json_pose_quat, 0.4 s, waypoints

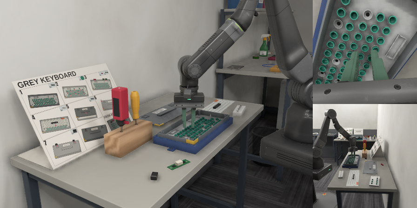R 360 319 53, 0 0 -100, 70 72 0, 20. Base. Camera -374 1085 448, 74 -61 -28, -64 -77 -2
{"arm": {"position": [0.360, 0.319, 0.053], "rotation": [0.001, -0.377, -0.926, 0.002], "gripper": 0.020}, "base": [0.000, 0.000, 0.000]}

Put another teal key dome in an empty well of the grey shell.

{"arm": {"position": [0.463, 0.204, 0.064]}}
